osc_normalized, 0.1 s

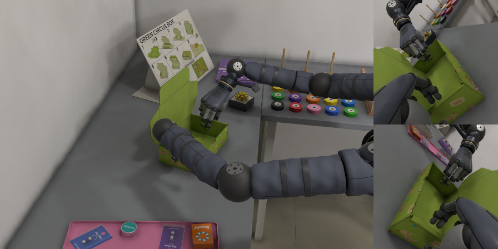R 676 -110 58, 20 13 -97, 6 99 15, 36, tips 15 21 124, 24 72 125, 6 73 126, -9 40 67, -21 39 60. L 677 109 59, 21 -14 -97, -5 99 -15, 37, tips 15 -21 124, 24 -72 125, 6 -73 125, -10 -40 67, -21 -39 60. Base. Camera 40 1174 962, 42 -73 -54, -87 -50 1

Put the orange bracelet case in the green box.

[-0.007, 0.001, 0.005, 0.000, 0.000, 0.000, 0.24, 0.000, 0.000, 0.000, 0.000, 0.000, 0.000, 0.000, 0.000, 0.000, 0.000, 0.000, 0.000, 0.000, 0.000, 0.000, 0.000, 0.000, 0.000, 0.000, 0.000, 0.000, 0.24, 0.000, 0.000, 0.000, 0.000, 0.000, 0.000, 0.000, 0.000, 0.000, 0.000, 0.000, 0.000, 0.000, 0.000, 0.000, 0.000, 0.000, 0.000]
